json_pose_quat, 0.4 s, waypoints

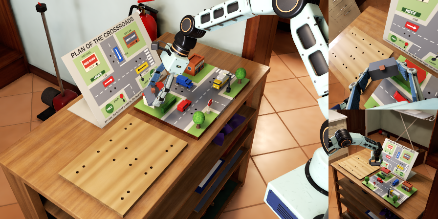R 636 214 145, 12 48 -87, 97 -23 0, 85. Camera -303 675 985, 66 -35 -66, -48 -88 -2
{"arm": {"position": [0.636, 0.214, 0.145], "rotation": [0.159, -0.757, -0.601, -0.203], "gripper": 0.085}}

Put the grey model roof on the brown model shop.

{"arm": {"position": [0.718, 0.090, 0.144], "rotation": [0.121, -0.851, -0.456, -0.228], "gripper": 0.075}}
